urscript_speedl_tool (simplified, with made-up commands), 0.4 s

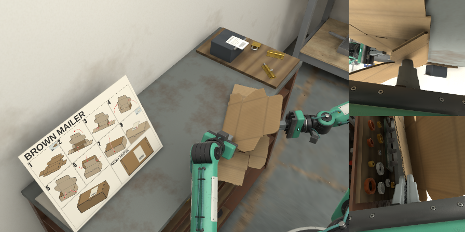R 363 1068 933, -100 3 -6, -3 -100 -1, 2. L 197 1024 837, 48 51 72, -83 -1 56, 0. Base. Camera 1891, 0 74 68, 100 0 0

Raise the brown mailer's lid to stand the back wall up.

right: speedl(in_tool([0.000, -0.001, 0.001, 0.00, 0.00, 0.00]), a=5)
right: rq_move(255)
left: speedl(in_tool([0.023, 0.141, -0.103, -0.33, -0.54, -0.17]), a=5)
left: rq_move(162)
set_base([0.000, 0.000, 0.000])
